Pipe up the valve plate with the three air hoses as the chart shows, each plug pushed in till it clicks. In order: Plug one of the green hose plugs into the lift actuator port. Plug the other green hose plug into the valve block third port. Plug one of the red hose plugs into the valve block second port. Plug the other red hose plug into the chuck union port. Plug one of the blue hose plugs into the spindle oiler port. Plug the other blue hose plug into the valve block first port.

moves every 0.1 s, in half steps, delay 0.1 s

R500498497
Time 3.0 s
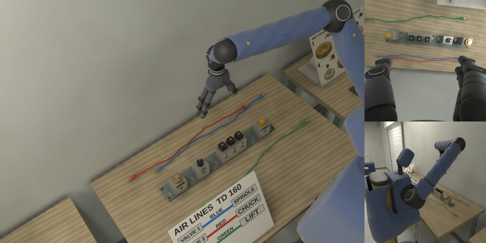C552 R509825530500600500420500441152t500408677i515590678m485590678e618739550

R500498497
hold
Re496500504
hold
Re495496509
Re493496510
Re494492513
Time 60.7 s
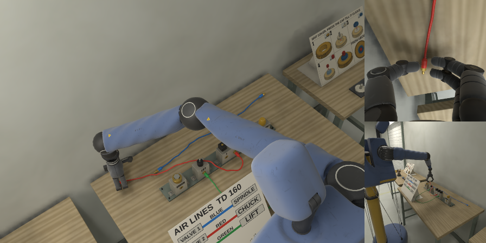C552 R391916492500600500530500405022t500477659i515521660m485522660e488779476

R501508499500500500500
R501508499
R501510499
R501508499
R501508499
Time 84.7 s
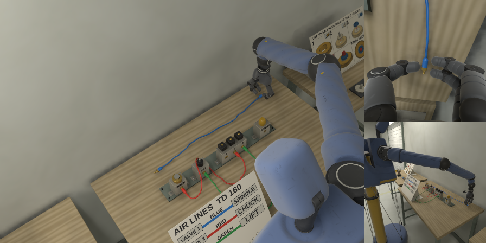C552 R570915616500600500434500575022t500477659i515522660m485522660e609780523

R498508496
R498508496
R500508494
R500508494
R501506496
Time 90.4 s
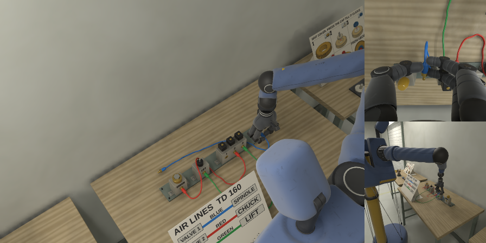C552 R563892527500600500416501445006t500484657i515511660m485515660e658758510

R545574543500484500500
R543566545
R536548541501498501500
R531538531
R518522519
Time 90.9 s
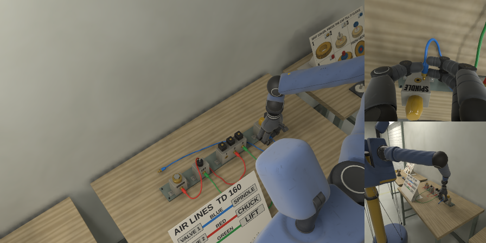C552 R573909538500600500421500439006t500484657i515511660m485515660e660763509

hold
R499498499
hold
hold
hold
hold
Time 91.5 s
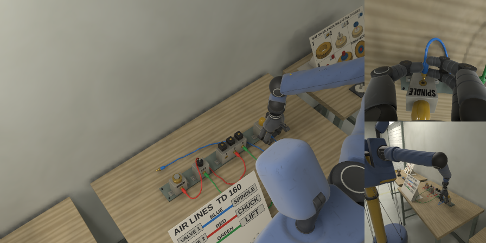C552 R574910539500600500421500439006t500484657i515511660m485515660e660764509

R499496499
hold
hold
R498496496
hold
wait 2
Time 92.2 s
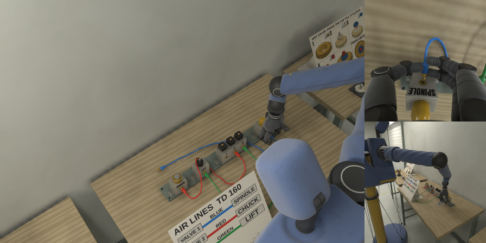C552 R574910539500600500421500439006t500484657i515511660m485515660e660764509

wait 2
R499498499499500499500
R497498503497500497500
R496498504496500496500
R497496506496500496500
R495496506
R493496505
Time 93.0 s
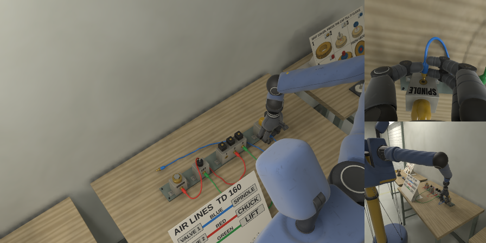C552 R574910540502600497421500439006t500484657i515511660m485515660e657764511

R493498507
R493496507
R493496507
R490496508e486494506
R489496509e481494509
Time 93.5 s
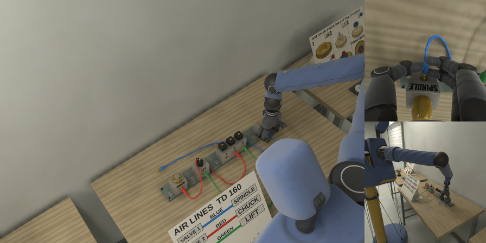C552 R572910543503600497421500439006t500484657i515511660m485515660e654764512

R489496512e486500506
R491498510
R489496512500498500500
R487496515
R488496513500496500500
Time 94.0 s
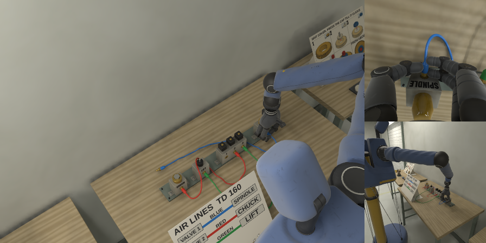C552 R571910545503600497421500438006t500484657i515511660m485515660e652763513

R489496512500496500500
hold
hold
hold
R489496509m500490495
R492496506t500506497i500494497m500494497
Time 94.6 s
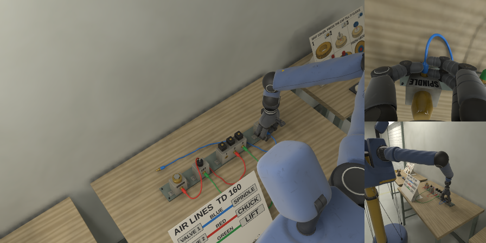C552 R571910545503600497423500436006t500484657i515511660m485515660e651763513

R494496503t500499500i500503499m500501499
R497496500t500493502i500509500m500506500
R497496497t500492502i500510500m500506500
R500496494i500508500m500507500
R498494493t500498500i500503500m500506501
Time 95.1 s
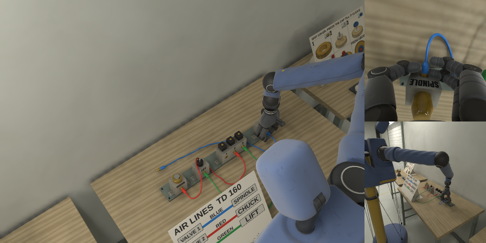C552 R571910545503600497423500436021t500477659i515521660m485519659e652763513

R500492492m500505501
R504472490m500503501
R506448487501498501500
R499420483504490504500m500499500
R489402479504482504500m500498500e532464483
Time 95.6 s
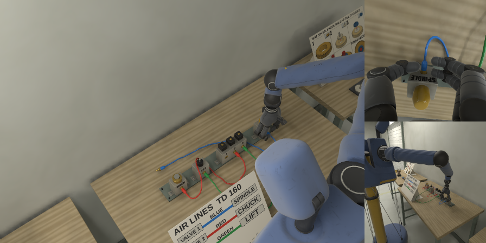C552 R572903543502600498423500436024t500477659i515522660m485524660e656762511

R469394480503478503500e511460494
R447400481501474501500e483466506
R421424480501470499500m500499500e449470524
R401450478500468497500e421476536
R390472476499468499500e407480540
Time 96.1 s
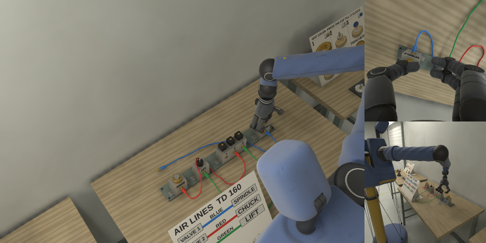C552 R556879538500600501443501418023t500477659i515522660m485522660e652751513

R387490473499468499500e403488539
R388496472500470500500e394494536
R388496472500470500500e395494532
R388498472500472500500e394498528
R388502472500472500500e395502524
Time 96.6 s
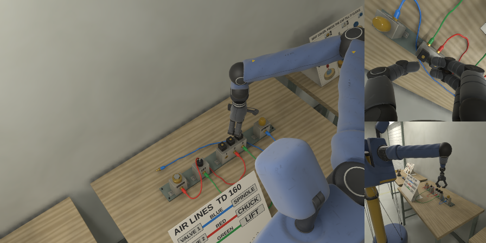C552 R527879531501600500467500406022t500477659i515522660m485522660e624748522

R385498472500472500500e393502520
R385500472501474501500e393502514
R385500472500474503500e393500508
R387498473499472501500
R388498474500472500500
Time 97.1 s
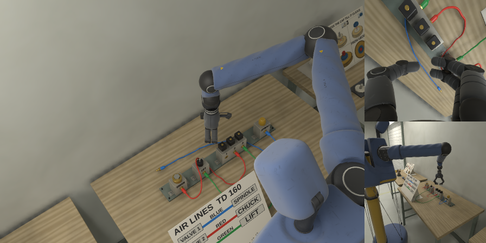C552 R496879525500600500492500400022t500477659i515522660m485522660e594747525

R388500472501472501500
R388500472501472501500e392506491
R388498472501472501500e389502486
R388502472501470501500e390504481
R388508472501468501500e391510477
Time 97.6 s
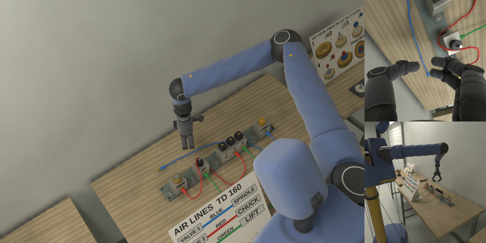C552 R467881519501600500518500402022t500477659i515522660m485522660e565748522

R392522470501468501500e392516473
R401538467501470501500
R420564466501472501500
R440582468501476501500
R462596474501480501500
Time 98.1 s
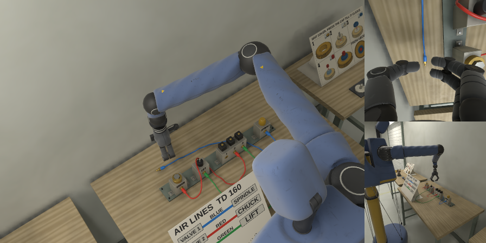C552 R444894511501600500543499410022t500477659i515522660m485522660e539756514

R475596480500486503500
R488588489500492503500e470562486
R498570496e480550490
R501538499e491530495
R501512499
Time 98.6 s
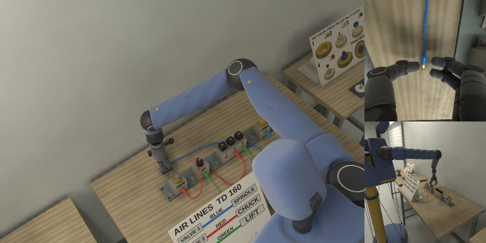C552 R440914508501600499549499413022t500477659i515522660m485522660e532768511

R503498497501500501500
hold
R500498497
R500502500
R501506501500498500500
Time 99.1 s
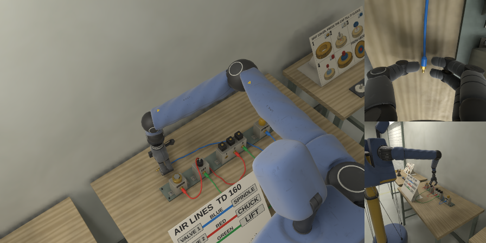C552 R440915509500600500549500413022t500477659i515522660m485522660e532769511

R503508503500496500500
R501508501
R501508499
R500508497
R500508497
